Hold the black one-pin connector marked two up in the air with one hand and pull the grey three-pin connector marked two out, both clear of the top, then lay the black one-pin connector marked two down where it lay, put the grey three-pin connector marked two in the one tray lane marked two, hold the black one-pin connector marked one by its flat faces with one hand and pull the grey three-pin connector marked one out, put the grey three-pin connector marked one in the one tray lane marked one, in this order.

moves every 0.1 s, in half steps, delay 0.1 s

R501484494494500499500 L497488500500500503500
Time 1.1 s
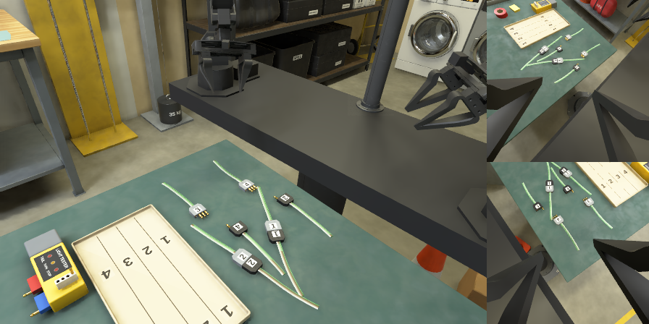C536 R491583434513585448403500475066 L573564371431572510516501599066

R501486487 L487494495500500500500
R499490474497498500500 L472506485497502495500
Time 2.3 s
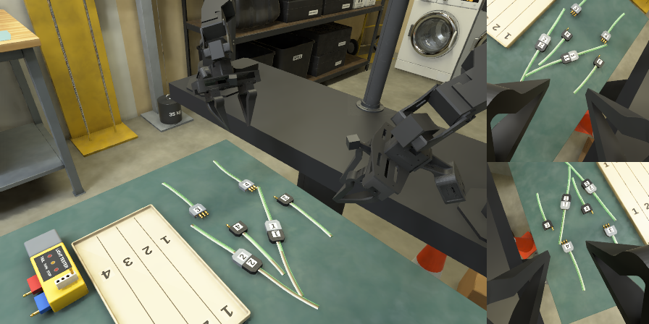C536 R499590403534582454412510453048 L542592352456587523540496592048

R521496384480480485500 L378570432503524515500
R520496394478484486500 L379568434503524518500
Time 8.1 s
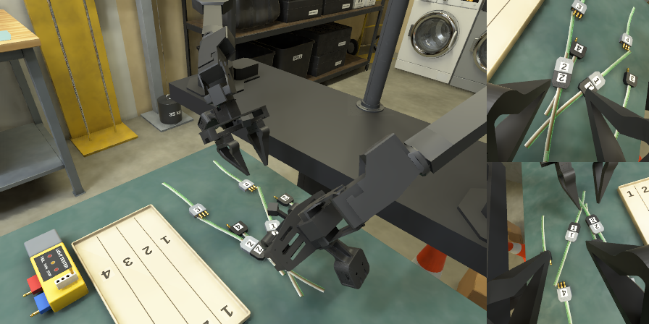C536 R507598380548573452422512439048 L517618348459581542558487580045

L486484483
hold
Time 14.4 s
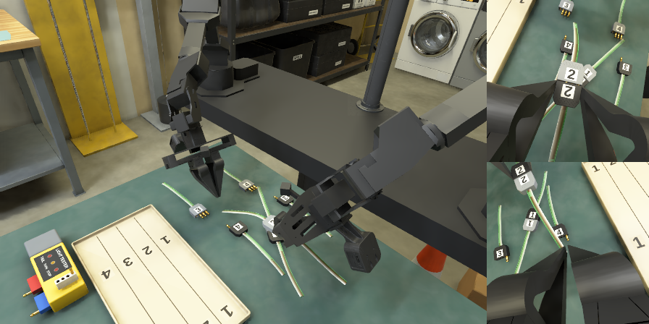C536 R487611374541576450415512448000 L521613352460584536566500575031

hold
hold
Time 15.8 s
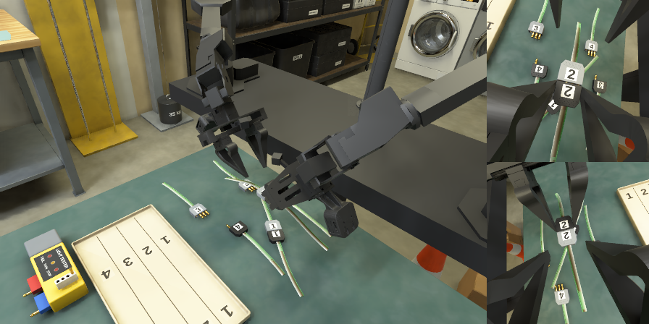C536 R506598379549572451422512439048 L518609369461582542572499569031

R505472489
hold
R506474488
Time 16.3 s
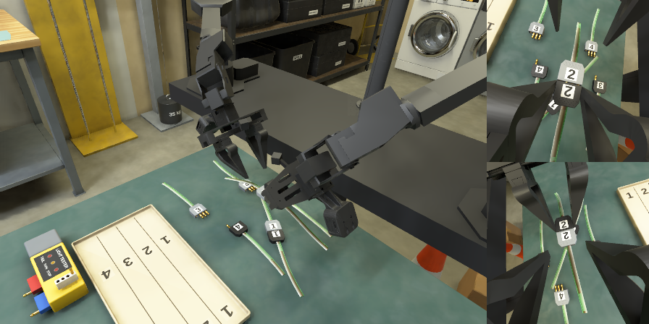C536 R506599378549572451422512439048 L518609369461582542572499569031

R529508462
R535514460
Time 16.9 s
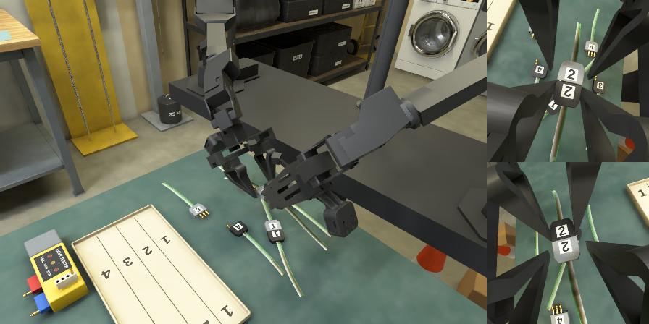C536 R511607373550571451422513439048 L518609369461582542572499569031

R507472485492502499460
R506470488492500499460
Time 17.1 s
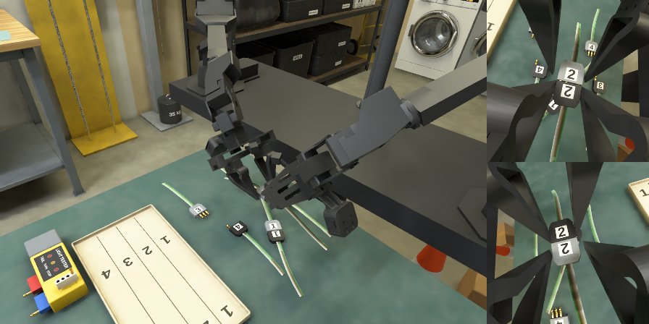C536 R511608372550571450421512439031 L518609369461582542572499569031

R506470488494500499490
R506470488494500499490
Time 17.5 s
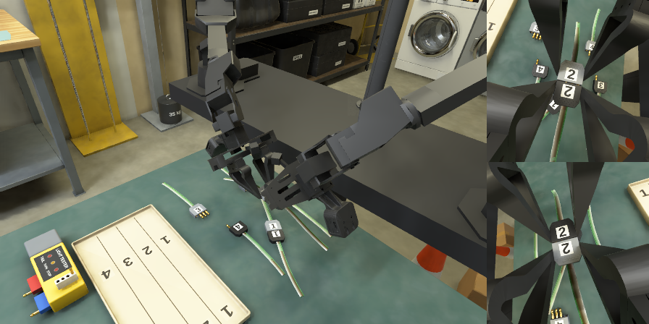C536 R511608372550571451421513439031 L518609369461582542572499569031

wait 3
R476480487494504499500 L494474485499496506500
R449490487497508502500 L500488463497494502500
R427496488500510503500 L506498447497490500500
R409500489501512504500 L510508429495488496500
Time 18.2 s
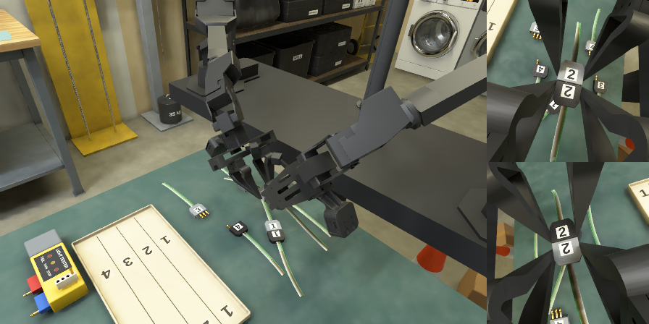C536 R511608372550571451422513439031 L518609369461582542572499569031

R391504489502514506500 L514512416495486496500
R375508491502516506500 L516516402494484495500
R364508492503518508500 L518516394
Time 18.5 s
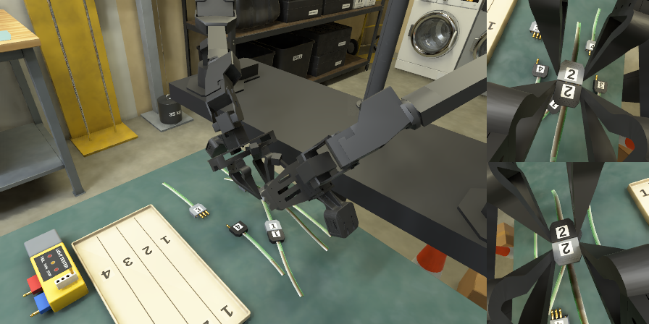C536 R511608372550571451422513439031 L518610369461582542572499569031

R354508491503520508500 L522516386491482494500
R345508493 L522516379
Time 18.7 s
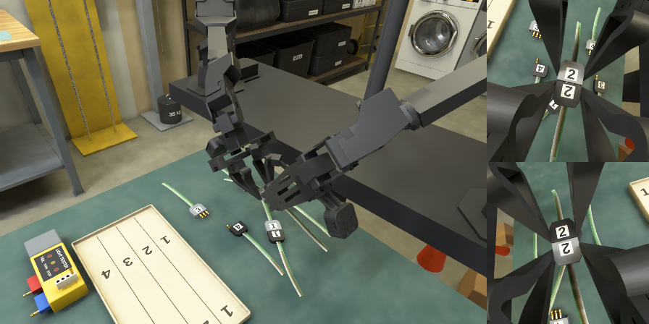C536 R511608372550572451422513439031 L518610369461582542572498569031

R338510493505522507500 L524516375491480494500
R335510493 L524516372
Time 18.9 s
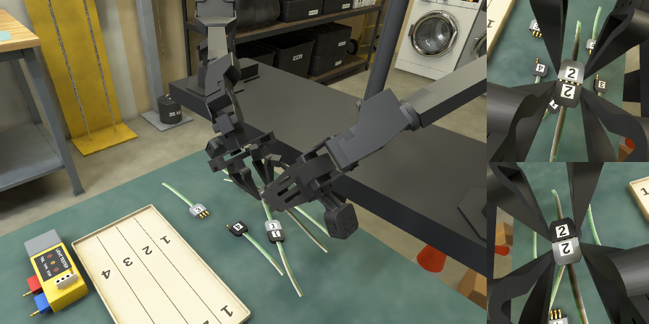C536 R511609372549572451422513439031 L518610368461582542572499569031

R364500492501520504500 L516504405
L504494475
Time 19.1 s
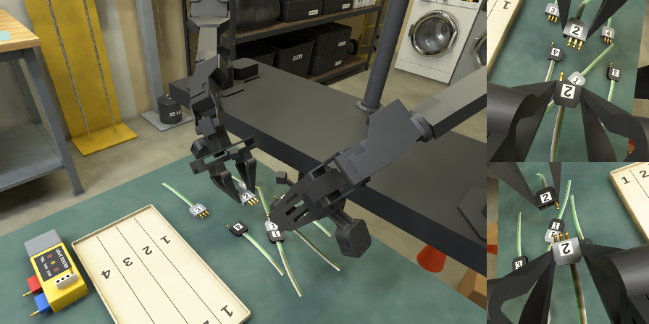C536 R496611371544574450417512445031 L521613355461585536566499575031

R512486499 L499492506498502501500
hold
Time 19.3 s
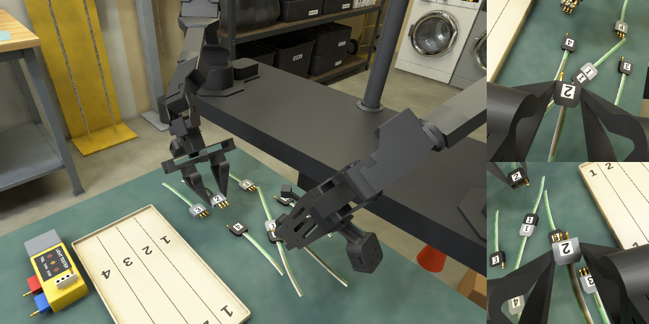C536 R487612371541575448415512449031 L522613351460585535565499576031

L498492504
hold
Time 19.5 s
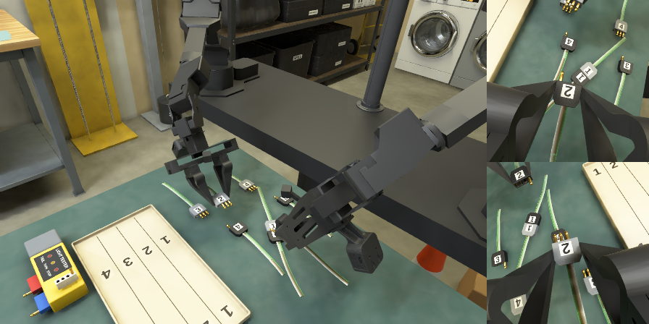C536 R489612372542575449415512448031 L522613351461585535565499576031

hold
hold
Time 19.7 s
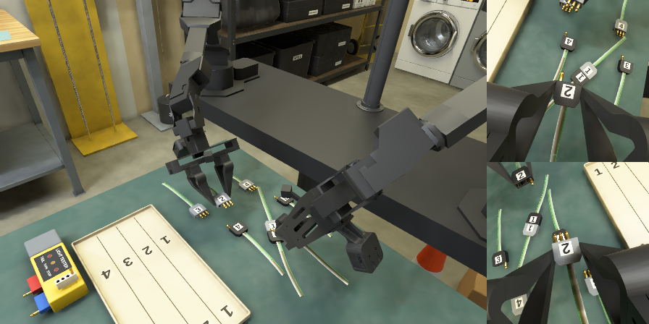C536 R489612372542575449415512448031 L522613351461585535565499576031

R483476483492500506500 L479492491501498504500
R462472471485500510500 L459494477501496504500
R438466451474500519500 L426498462503494508500
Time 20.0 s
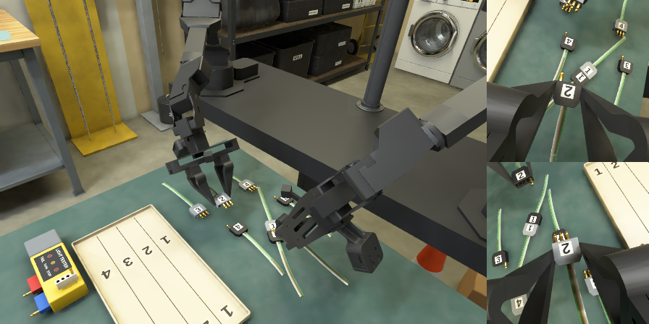C536 R489613372542575449415512448031 L522614351461585535565499576031

R417460436467500526500 L405504450504494509500
R403458427462500532500 L411522451503494510500
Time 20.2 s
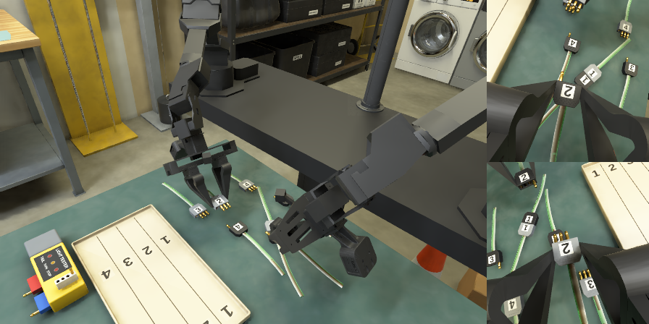C536 R487613370540575447416507447031 L518615350461585535565498576031

R401456423460498536500 L431540458501496512500
R405456423458498537500 L460548475500498507500
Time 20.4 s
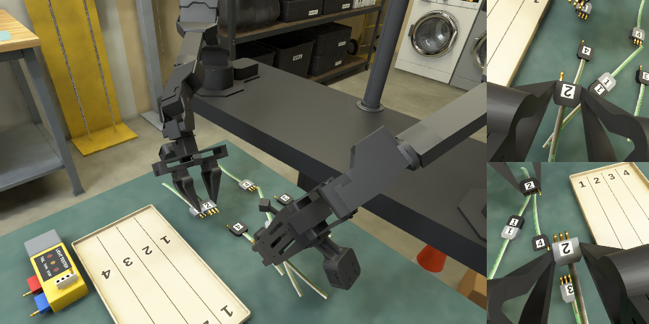C536 R480612365534573441416496446031 L511618346459584536564498577031

R408454423458498537500 L478546486
R412456425461498538500 L487532492
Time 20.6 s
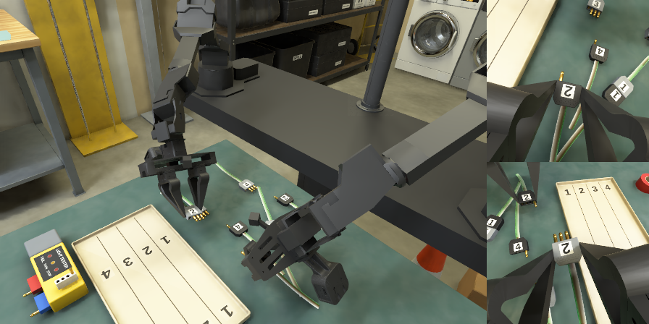C536 R473611359528571435418483446031 L508623344458583536564498577031

R417462429464498536500 L488518494499498506515
R433476437469500529500 L491506494
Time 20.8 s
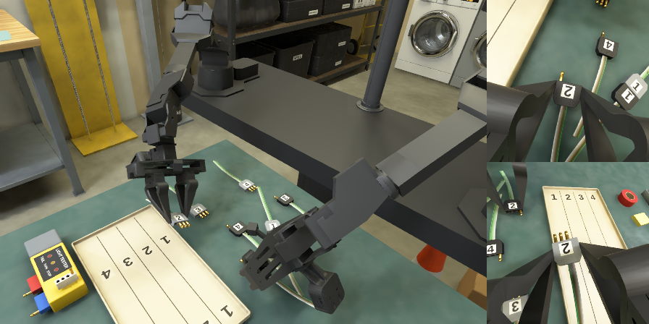C536 R467611354522567429421470447031 L508628344458583536564498577031

R450490447475500520500
R471494459
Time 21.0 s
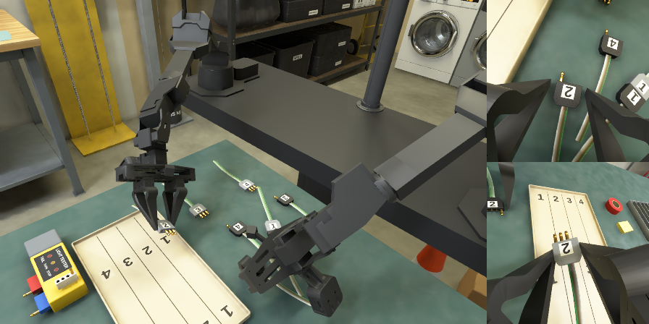C536 R461611350517563424424460449031 L508629344458583536563499577046

R488490469
R495478479
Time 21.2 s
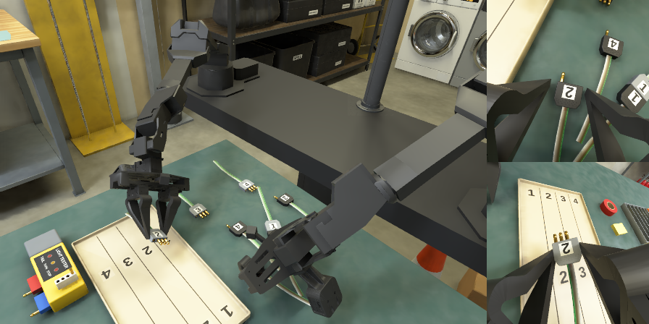C536 R459614347515561422426455450031 L507629344457583536563499577046

R497470485
hold
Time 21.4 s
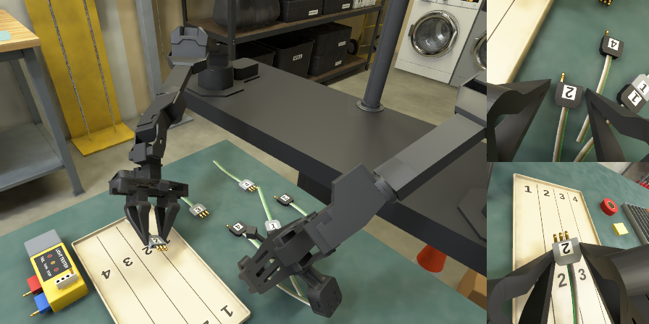C536 R459616345515561422426454451031 L507629344457583536563499577046

hold
hold
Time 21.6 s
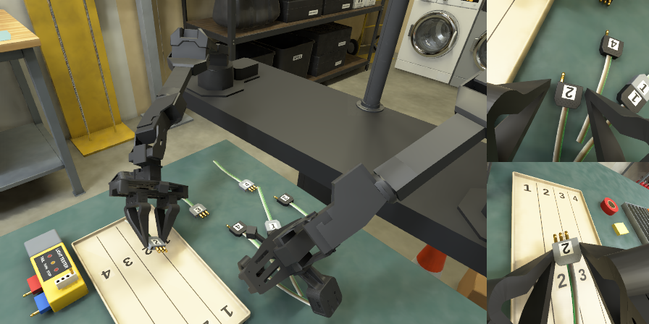C536 R459616345515561422426454451031 L507629344457583536563499577046

R503474488494500499500 L496462491498498504500
R510488486496498498500 L495426486497498507500
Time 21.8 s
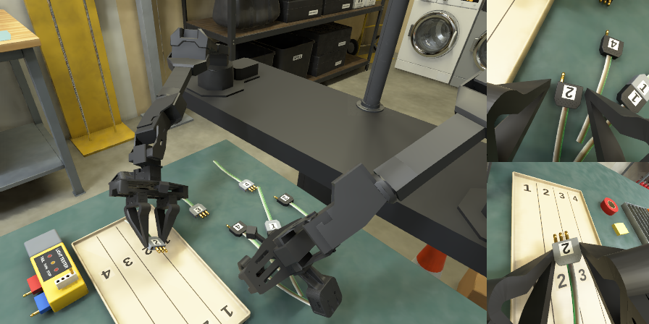C536 R459616345515561422426454451031 L507629344457583536563499577046

R512502486498498497500 L500392483
R513508488 L504364478
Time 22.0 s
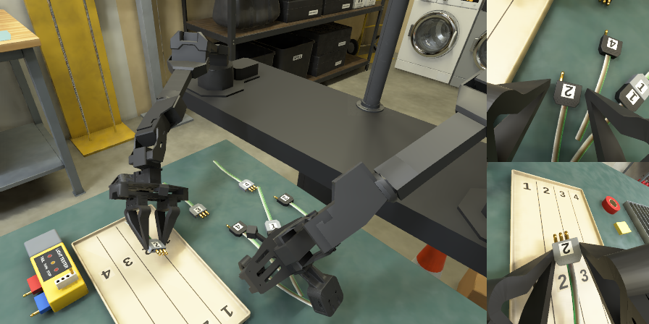C536 R459618345515561422426455450031 L508627344458583536563498578046

R511502487 L513364473
R509494489 L522378469
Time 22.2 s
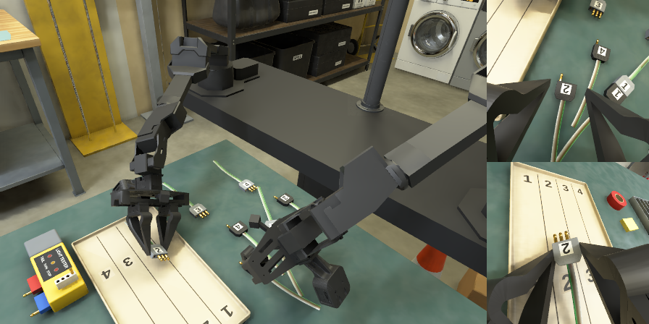C536 R459622345516562423425457449031 L509619343458583536563498578046

R508480487 L521400470
R505470487491498501510 L519422474
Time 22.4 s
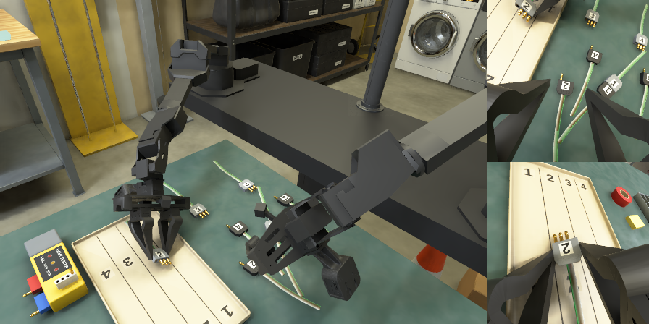C536 R460624345516562423425457449031 L511612341457583536563499577046

R506470488492498503509
R507476490494498502500
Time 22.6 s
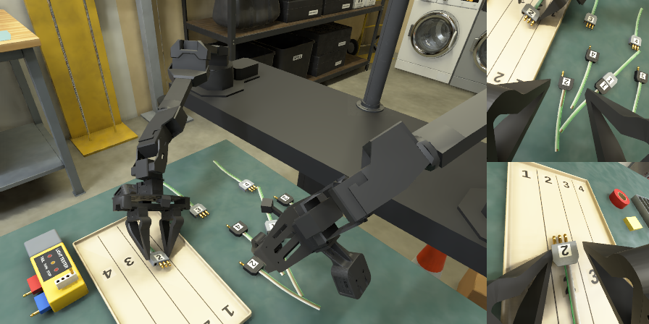C536 R459623344516561423425456450041 L513609339457583536563499578046

R507476493 L498462494
hold
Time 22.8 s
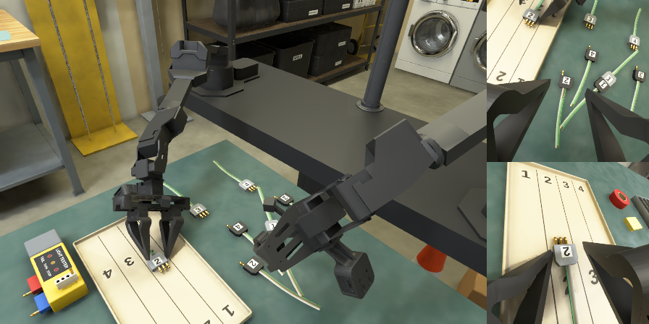C536 R459623344516561423425456450040 L513608339457583536563499578046

hold
R504444492493500500500 L502464506493500510500
R501416494491500501500 L509462516486500515500
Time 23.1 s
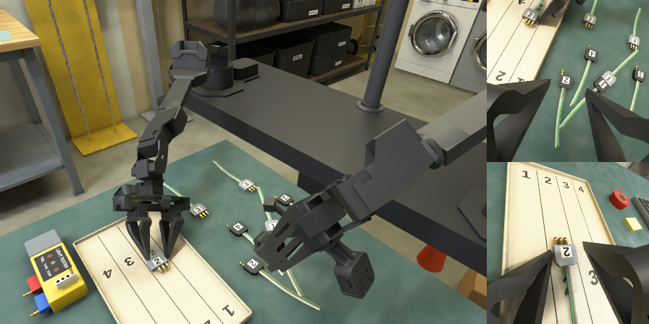C536 R459623344516561422426456450040 L513608339457583536563499577046

R503392500 L519460530475500520500
R506374505490500500500 L529456543467502526500
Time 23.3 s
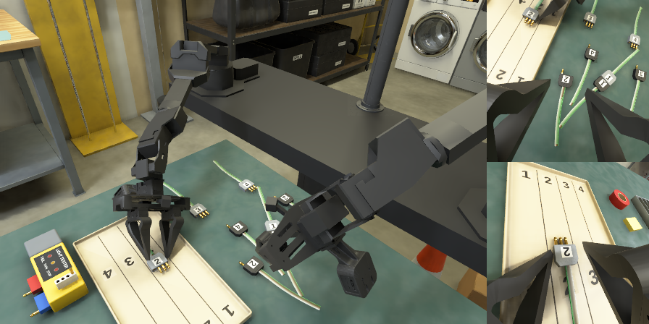C536 R459623344516561423426456450040 L514608339456583534563501578046

R522368514493504493500 L537454552460502531500
R542382524500510486500 L543454550457504533500
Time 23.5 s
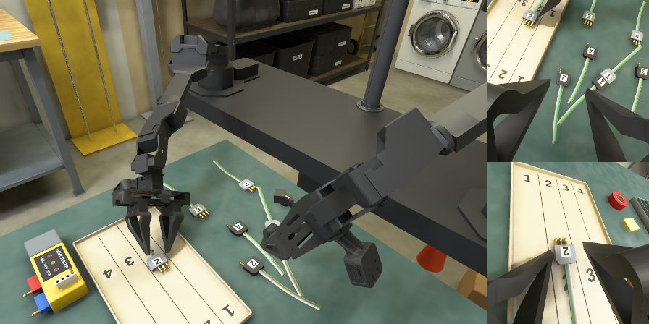C536 R460620346516562423426456449040 L517607342453583528562510578046

R564404535507514478500 L545456546456504534500
R585422540509516474500 L546458543456506534500
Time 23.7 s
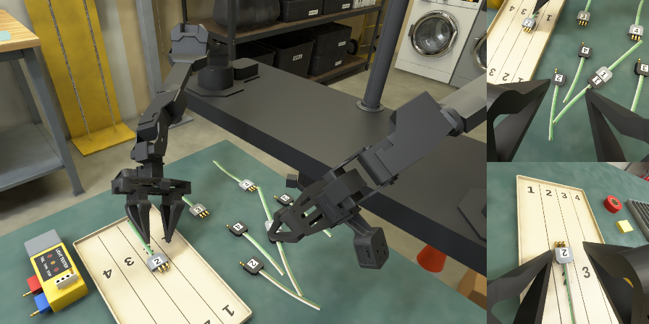C536 R461615348516563424423460451040 L520606346447583519562522575046

R597436544510518473500 L547458542457506536500
R600444547510520473508 L547458542457508536500
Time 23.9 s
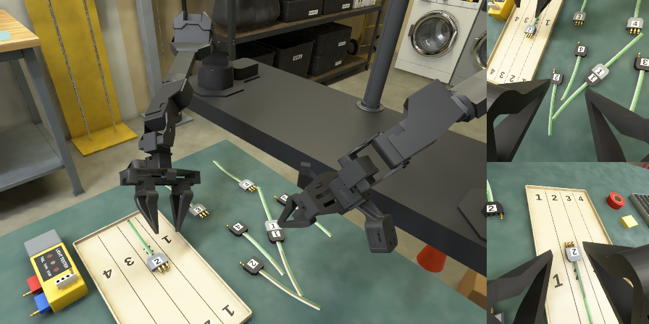C536 R466612351517565426418469453040 L524604350441580511561535571046

R600448551510520473500 L545458542458510537500
R600448554507520473500 L543458543458512537500
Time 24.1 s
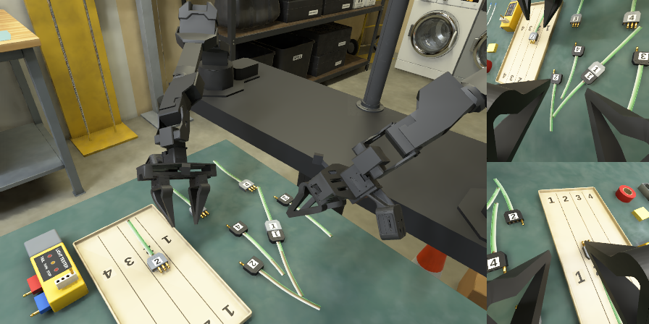C536 R473613356519568429413479456048 L528603353435576503559548566046

R601448556507522473500 L543460543458514537500
R603448554507522473500 L546460543460514536500
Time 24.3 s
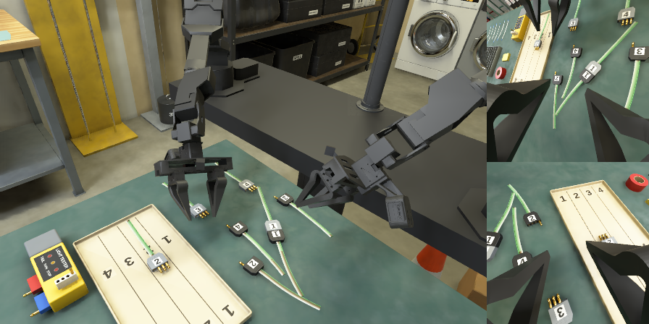C536 R481613361520571432409488461048 L532601357429570497556560557046

R606450555507522473500 L544460545461516538500
R608452555507520473500 L544460545462516537500
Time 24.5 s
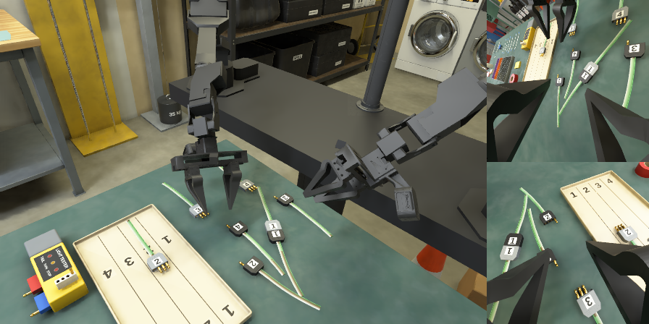C536 R488613366521572434405497467048 L535600360423563492553570548046

R602456550506520474500 L539464541464516536500
R593462541503518476500 L533468540467516533500
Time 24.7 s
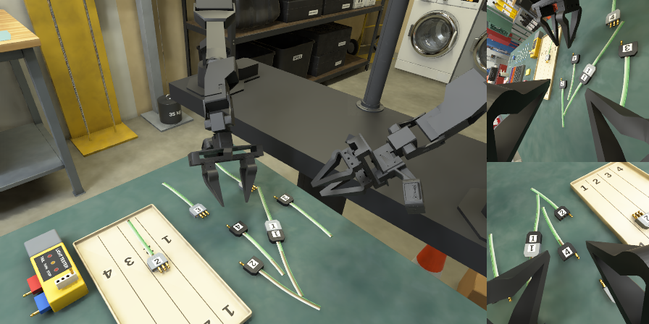C536 R497613371522574436404506474048 L539598363417555490548579538046

R573482519502514482500 L517480534474514529500
R553500499499508488500 L501490526481512521500
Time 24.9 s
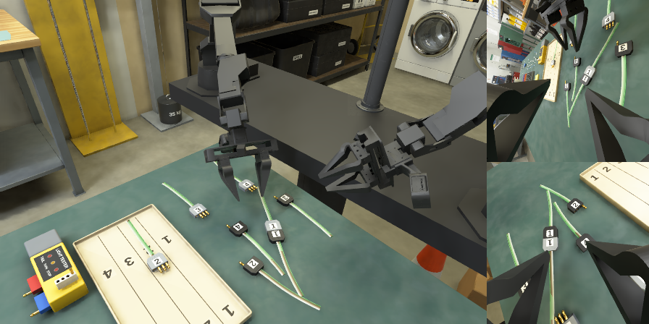C536 R504614375524575438403514480048 L542597366413548489543586529046

R531502485 L484496512487506517500
R516506481 L476498500
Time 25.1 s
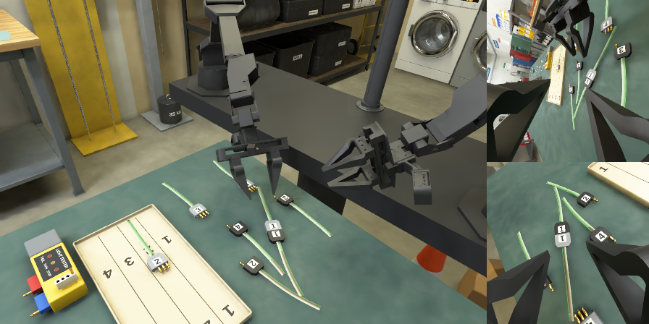C536 R509614376525575438403518483048 L543596369410541489538590522046

L476494497499500508500
hold
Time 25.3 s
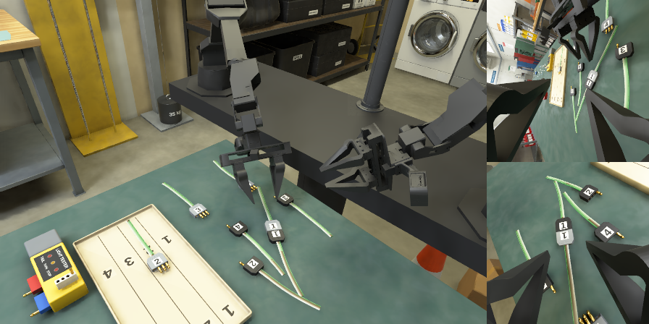C536 R510618376525575439403519484048 L542597369409539489537591519046

R508472484 L484484494500498507500
hold
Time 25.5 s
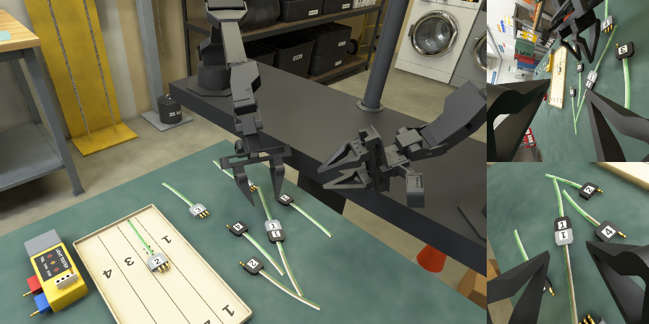C536 R510619376525575439403519484048 L541598369409539489537591519046

L488482497
hold
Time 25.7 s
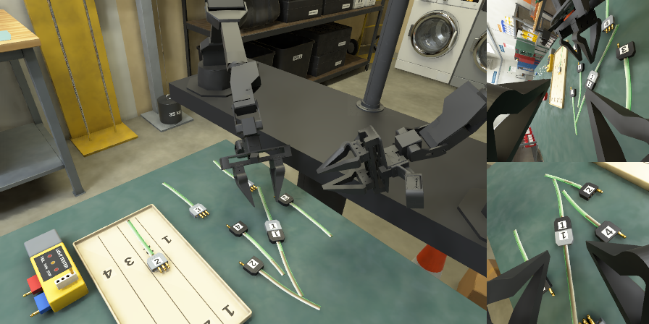C536 R510619376525575439403519484048 L541598369409539489537591519046

R508472484
R512476479494500499500
R517484473
R526498464496500498500
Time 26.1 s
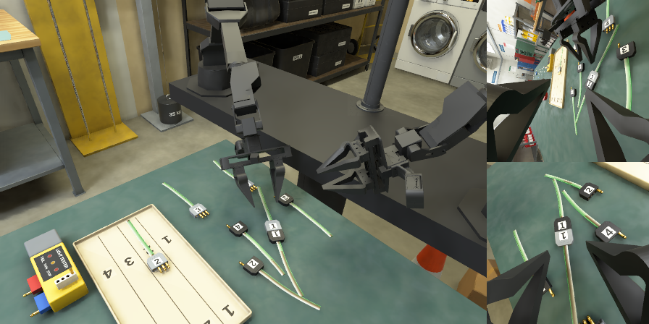C536 R510619375525575439403519484048 L541598369409539489536591519046

R533510457
R532514455
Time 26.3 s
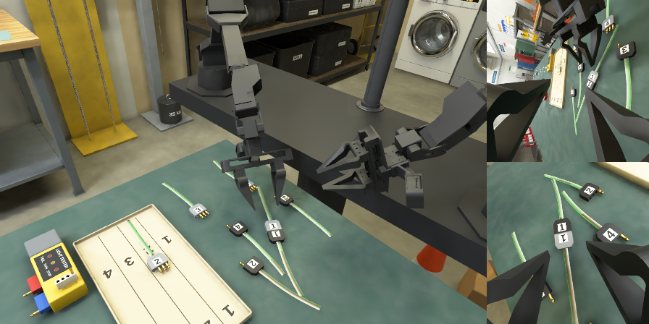C536 R511620374524576439403519485048 L541598369409539489536591519046

R529510457
R520500463
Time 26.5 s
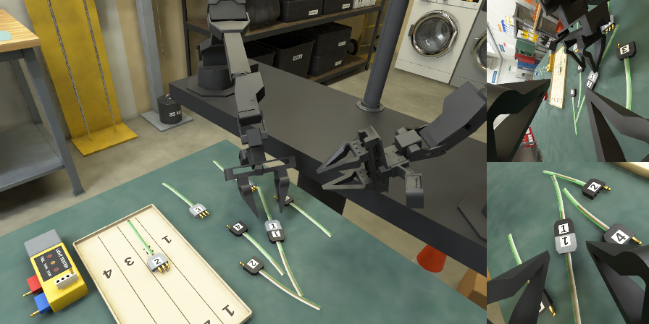C536 R513624371525576440403519485048 L541598369409539489536591519046

R515492470
R511482475
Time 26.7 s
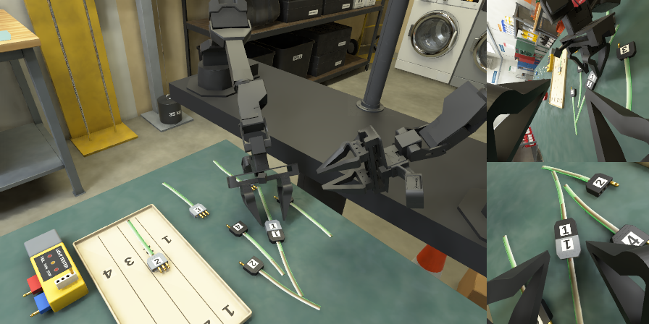C536 R515627369525576440403519485048 L541598369409539489536591519046

R510476480493500497460
R510476486494500499460
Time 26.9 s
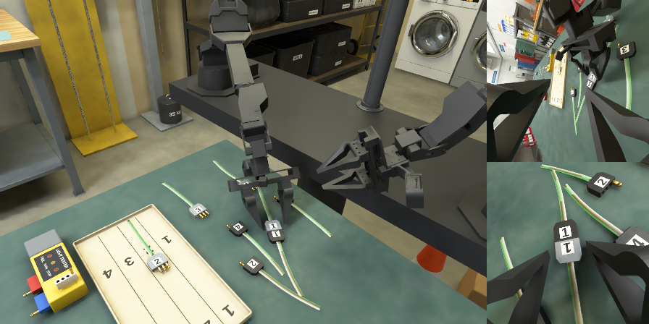C536 R515628368525576440403519484048 L541598369409539489536591519046

R509476489494500499460
R512476489494498499490
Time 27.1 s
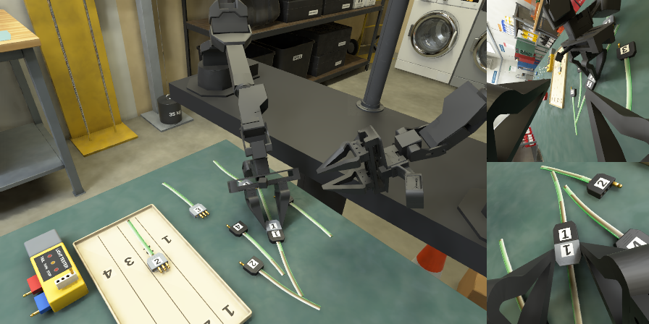C536 R515628367525576440403519485032 L541598369409539489536591519046

R512476489494498499490
R512476489494498499490
R510476490
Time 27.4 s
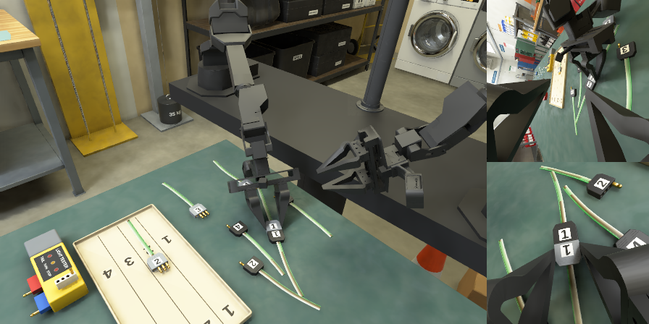C536 R515628367525576440403519485032 L541598369409539489536591519046

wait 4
R511432487490500497500
R511392487488498494500
R513352493489494488500
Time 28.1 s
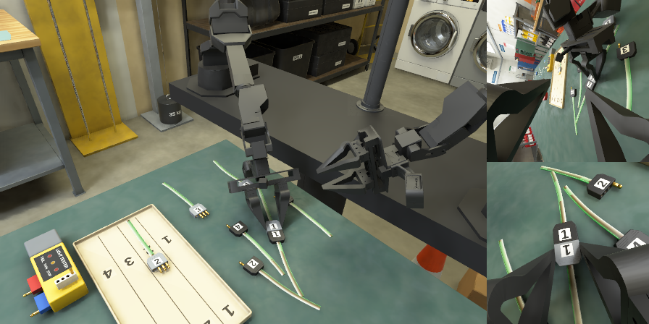C536 R515628367525576440403519485032 L541597369409539489536591519046

R513322501489488481500
R514328510492482471500
